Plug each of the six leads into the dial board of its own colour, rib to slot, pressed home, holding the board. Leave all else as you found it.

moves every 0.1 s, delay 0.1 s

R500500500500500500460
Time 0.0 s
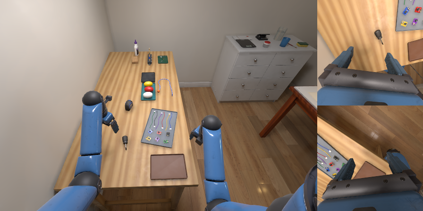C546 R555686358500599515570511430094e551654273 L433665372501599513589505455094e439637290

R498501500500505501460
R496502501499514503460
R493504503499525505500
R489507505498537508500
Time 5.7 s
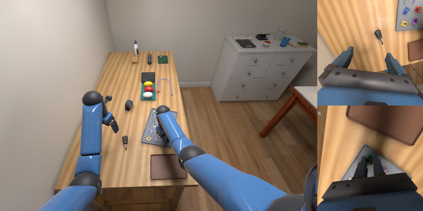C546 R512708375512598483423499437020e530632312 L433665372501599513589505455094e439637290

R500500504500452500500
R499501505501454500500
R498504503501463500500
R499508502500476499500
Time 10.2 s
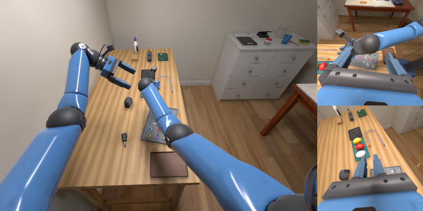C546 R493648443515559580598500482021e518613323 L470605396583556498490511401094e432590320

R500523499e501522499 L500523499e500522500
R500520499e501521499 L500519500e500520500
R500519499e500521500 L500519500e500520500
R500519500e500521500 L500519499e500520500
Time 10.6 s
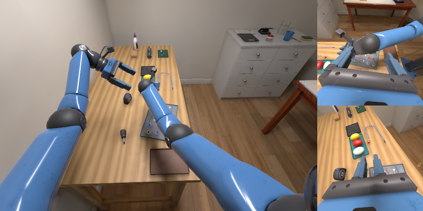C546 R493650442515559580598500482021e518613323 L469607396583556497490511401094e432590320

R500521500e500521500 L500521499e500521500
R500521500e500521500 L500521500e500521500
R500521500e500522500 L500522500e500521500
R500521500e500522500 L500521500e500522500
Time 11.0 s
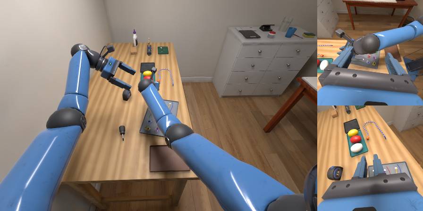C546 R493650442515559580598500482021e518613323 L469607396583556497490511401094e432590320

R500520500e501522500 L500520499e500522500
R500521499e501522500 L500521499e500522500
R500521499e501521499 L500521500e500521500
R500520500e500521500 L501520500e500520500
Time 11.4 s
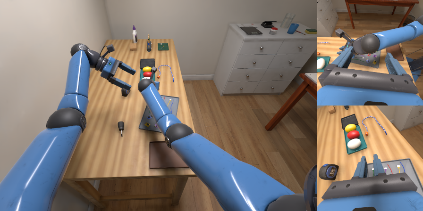C546 R493649442515559580598500482021e518613323 L469606396583556498490511401094e432590320

R500520500e500521500 L501520500e500521500
R500521500e501522500 L500521499e500521500
R500521500e501522500 L500521499e500521500
R500520500e501522500 L500520500e500521500
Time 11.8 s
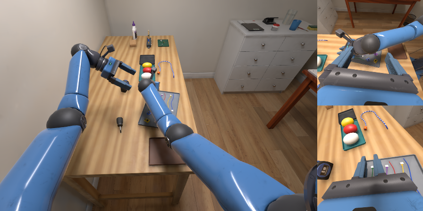C546 R493649443515559580598500482021e518613323 L470606396583556497490511401094e432590320

R500516499e501522500 L500516500e500519501
R500512499e501519499 L500512499e500515501
R500507500e500511500 L500507499e500509500
Re500502500
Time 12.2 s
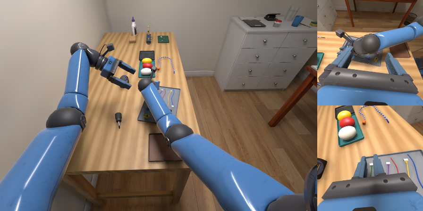C546 R493648442515559580598500482021e518613323 L470605396583556497490510401094e432589320

hold
hold
hold
R500502500500500500495
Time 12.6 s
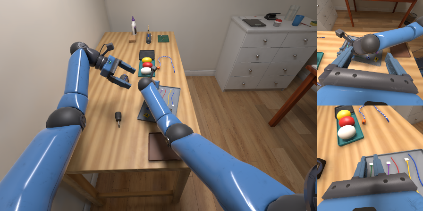C546 R493648443515559580598500482021e518613323 L469605396583556498490511401094e432589320

R500506502500501500500
R500509504500502501500
R500509503
R501508501
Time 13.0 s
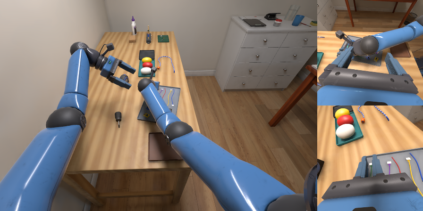C546 R493650444516559579598500481016e517611324 L469605396583556498490511401094e432589320

R500505500
R500503500
hold
hold
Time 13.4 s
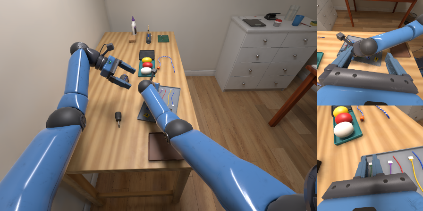C546 R493652444516559579598500480017e517610325 L469605396583556498490511401094e432589320

hold
hold
R500502500500500500491
hold
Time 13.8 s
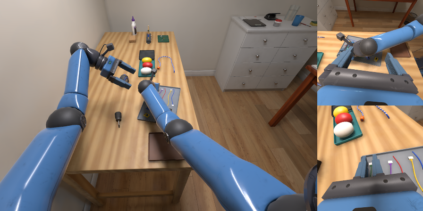C546 R493652444516559580598500480017e517609325 L469605396583556498490511401094e432589320

hold
hold
R500502500499500500500
hold
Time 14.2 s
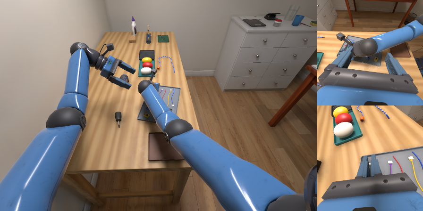C546 R493652444516558580598500480010e517609325 L469605396583556498490511401094e432589320

R500502500500500500497
hold
hold
R500496500
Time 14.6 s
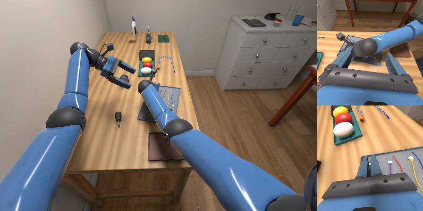C546 R493652444516558580598500480010e517609325 L469605396583556498490511401094e432589320

R500488500
R500474500500500500504
R500463500
R500465499
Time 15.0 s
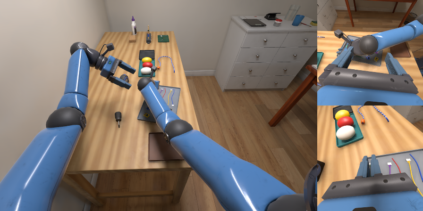C546 R493647444516559579598500480010e517610324 L470605396583556497490510401094e432589320

R500475499
R500488500
hold
R500500500
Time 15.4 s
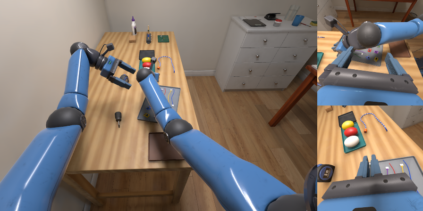C546 R493635444516559579598500480010e517609325 L470605396583556498490511401094e432589320

hold
hold
hold
R500497500 L500498500
R500491500e500491501 L500492500e500491500
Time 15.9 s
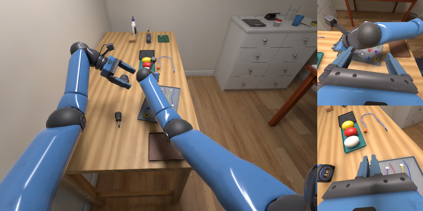C546 R493635444516559579598500480010e517609325 L470605396583556498490511401094e432589320

R500483500e500482500 L500483500e500483500
R500477499e500478500 L500476499e500478500
R501474498e500478500 L500473498e500477500
R500474499e500478501 L500474499e500477500
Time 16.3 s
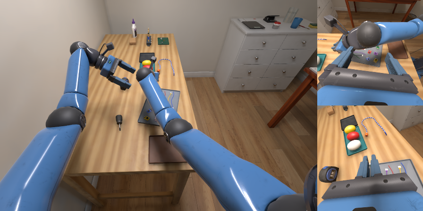C546 R493635444516558579598500480010e517610325 L469604396583556498490511401094e432590320

R500478500e500478501 L500478500e500478500
R500479500e500478501 L500480500e500478500
R500482500e500479500 L500482500e500480500
R500489500e501484500 L500489500e500486499
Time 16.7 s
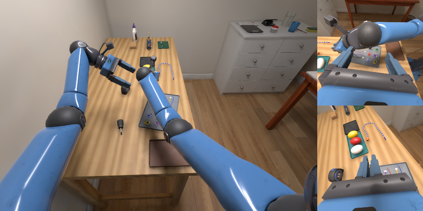C546 R493634444516559579598500480010e517610325 L469604396583556497490511401094e432590320

hold
hold
hold
hold
